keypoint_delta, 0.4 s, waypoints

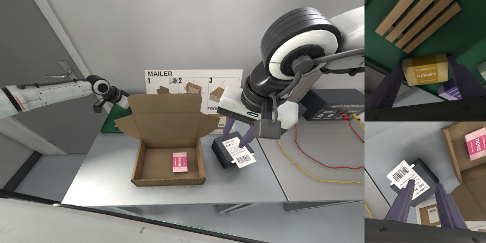R 152 307 198, 7 99 12, -88 0 48, 40. L -252 484 495, 24 90 36, -83 0 56, 81. Base. Head 9 49. Camera 1369, 0 75 66, 100 0 0

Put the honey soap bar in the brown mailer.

R500500500500500501500500499 L491465483507499496494499505 B500500500
